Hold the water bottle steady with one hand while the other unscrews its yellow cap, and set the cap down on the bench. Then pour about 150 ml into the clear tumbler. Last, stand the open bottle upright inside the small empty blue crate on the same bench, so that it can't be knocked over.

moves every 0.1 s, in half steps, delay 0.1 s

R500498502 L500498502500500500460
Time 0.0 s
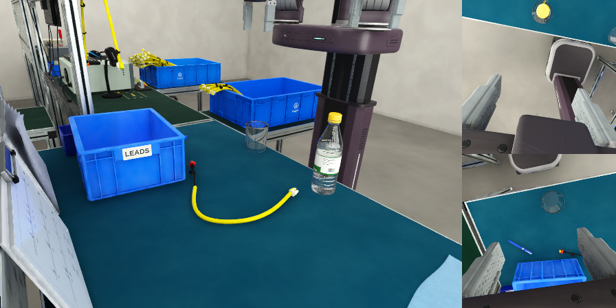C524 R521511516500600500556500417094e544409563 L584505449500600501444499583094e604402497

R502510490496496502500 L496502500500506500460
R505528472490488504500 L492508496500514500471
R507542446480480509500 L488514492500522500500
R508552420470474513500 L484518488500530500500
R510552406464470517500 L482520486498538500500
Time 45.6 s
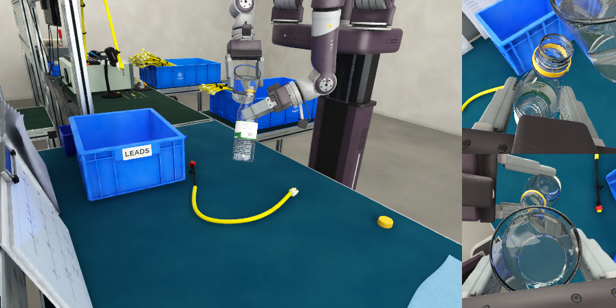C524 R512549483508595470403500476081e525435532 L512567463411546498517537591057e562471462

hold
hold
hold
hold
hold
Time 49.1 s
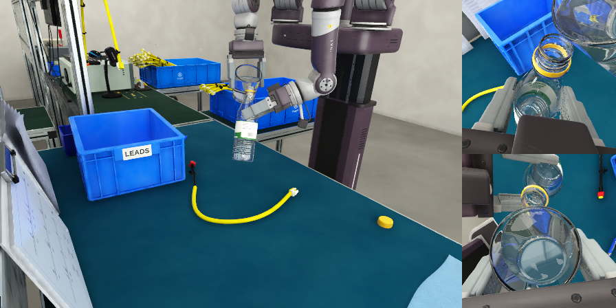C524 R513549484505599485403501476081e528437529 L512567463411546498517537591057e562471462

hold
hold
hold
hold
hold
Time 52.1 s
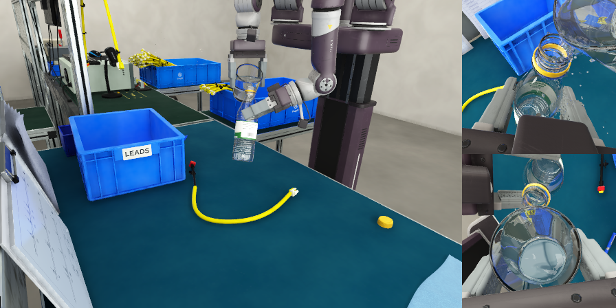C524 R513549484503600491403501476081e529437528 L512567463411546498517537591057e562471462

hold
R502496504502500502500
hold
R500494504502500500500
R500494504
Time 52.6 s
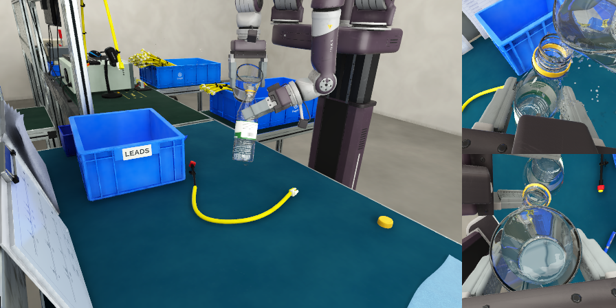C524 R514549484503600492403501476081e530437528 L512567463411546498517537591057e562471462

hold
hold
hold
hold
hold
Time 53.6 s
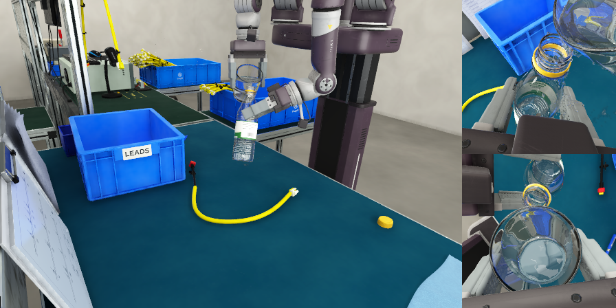C524 R514549484504599489403501476081e529437529 L512567463411546498517537591057e562471462

R500494504498500500500
hold
hold
hold
R502496502
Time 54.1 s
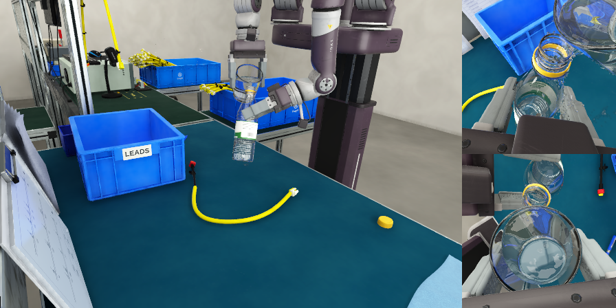C524 R514549484504599488403501476081e529437529 L512567463411546498517537591057e562471462

hold
hold
hold
R500494504
hold
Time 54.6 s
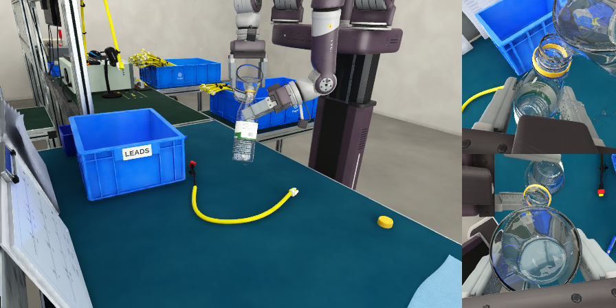C524 R514549484504599488403501476081e529437529 L512567463411546498517537591057e562471462

hold
hold
hold
hold
hold
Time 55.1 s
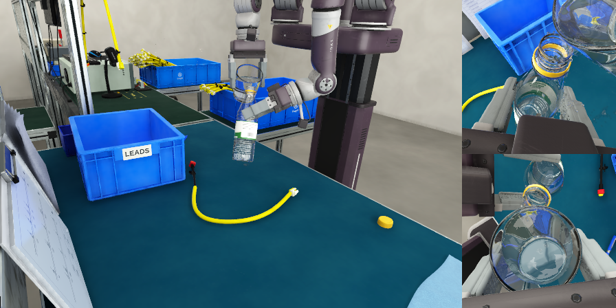C524 R514549484504599488403501476081e529437529 L512567463411546498517537591057e562471462

hold
hold
hold
hold
hold
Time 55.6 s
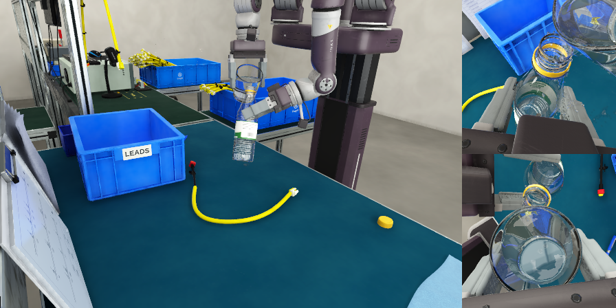C524 R514549484504599488403501476081e529437529 L512567463411546498517537591057e562471462

hold
hold
hold
hold
hold
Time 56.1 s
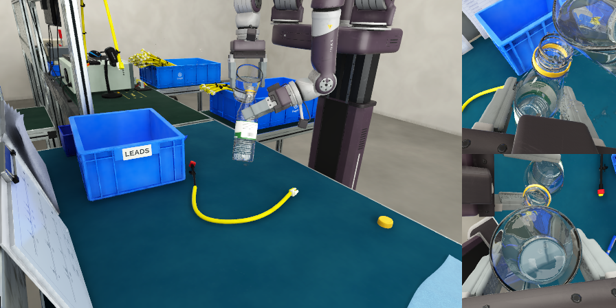C524 R514549484504599488403501476081e529437529 L512567463411546498517537591057e562471462

hold
hold
hold
hold
hold
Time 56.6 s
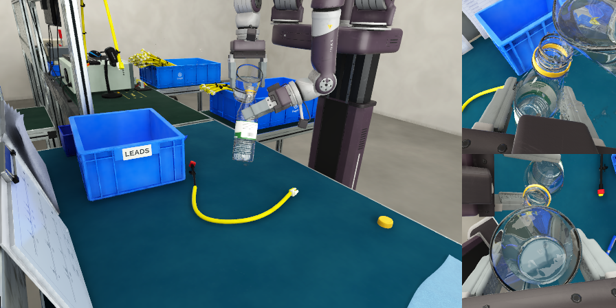C524 R514549484504599488403501476081e529437529 L512567463411546498517537591057e562471462

R502496502
hold
hold
R500494504502500500500
hold
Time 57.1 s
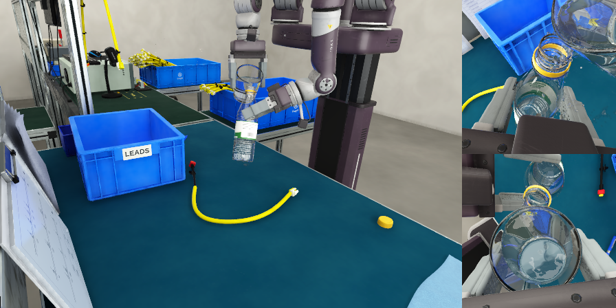C524 R514549484504599488403501476081e529437529 L512567463411546498517537591057e562471462

hold
hold
hold
hold
hold
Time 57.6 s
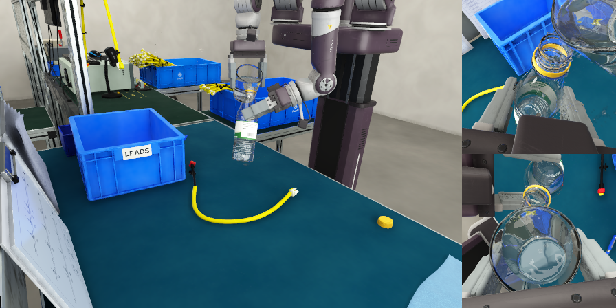C524 R514549484504599489403501476081e529437529 L512567463411546498517537591057e562471462

hold
hold
hold
hold
R500494504502500500500
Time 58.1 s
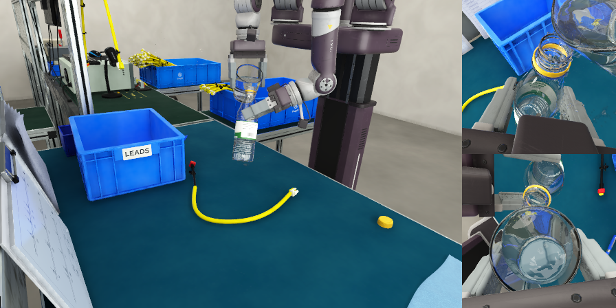C524 R514549484504599489403501476081e529437529 L512567463411546498517537591057e562471462

hold
hold
hold
hold
hold
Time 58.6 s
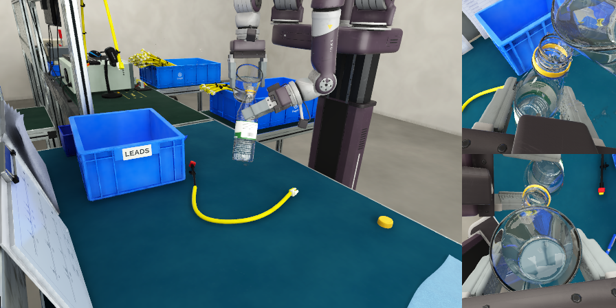C524 R514549484504599490403501476081e529437529 L512567463411546498517537591057e562471462

hold
hold
hold
R502496504500500502500
hold
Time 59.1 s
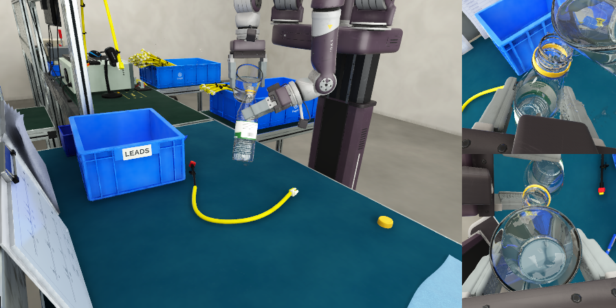C524 R514549484504599490403501476081e529437529 L512567463411546498517537591057e562471462

hold
R500494502
hold
hold
hold
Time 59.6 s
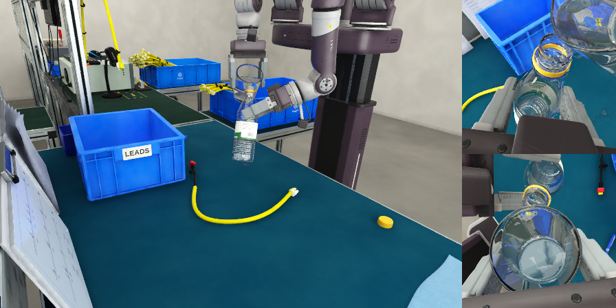C524 R514549484503599490403500476081e529437528 L512567463411546498517537591057e562471462

R502496504502500500500
hold
R500494504
hold
hold
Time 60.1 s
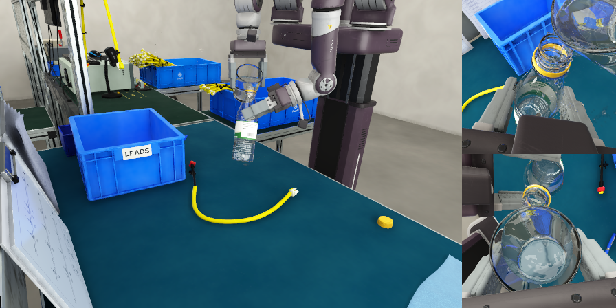C524 R514549484503600491403501476081e529437528 L512567463411546498517537591057e562471462

hold
hold
hold
hold
hold
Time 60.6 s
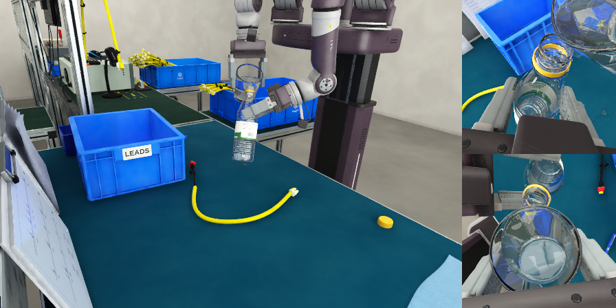C524 R514549484503600491403501476081e529437528 L512567463411546498517537591057e562471462

hold
hold
hold
hold
hold
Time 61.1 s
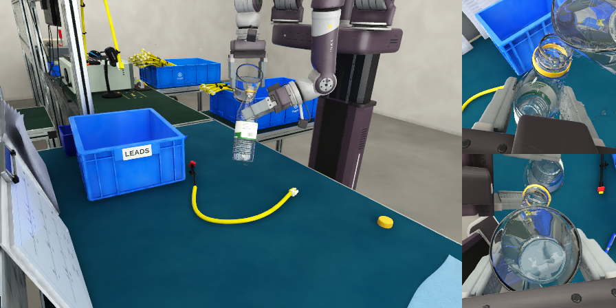C524 R514549484503600491403501476081e529437528 L512567463411546498517537591057e562471462

hold
R500496504502500500500
hold
hold
R502494504
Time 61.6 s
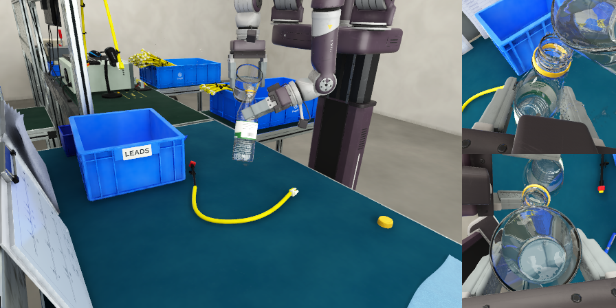C524 R513549484503600492403501476081e529438528 L512567463411546498517537591057e562471462

hold
hold
hold
hold
hold
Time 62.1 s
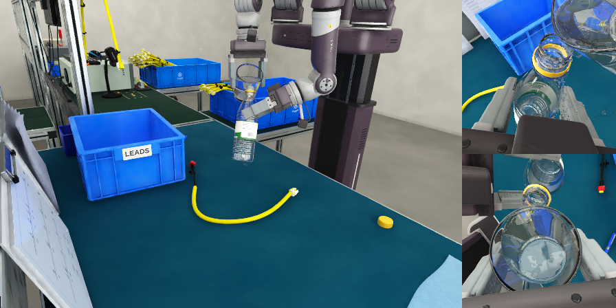C524 R514549484503600492403501476081e529438528 L512567463411546498517537591057e562471462

hold
hold
hold
hold
hold
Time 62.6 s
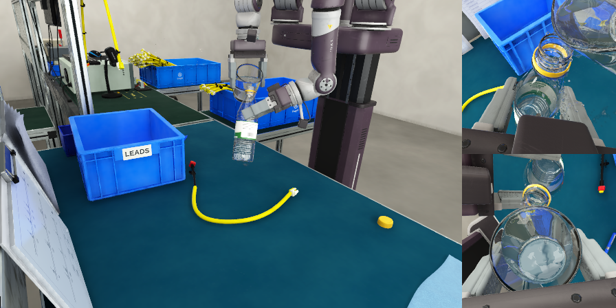C524 R514549484503600492403501476081e529438528 L512567463411546498517537591057e562471462

hold
R500496504502500502500
hold
hold
hold
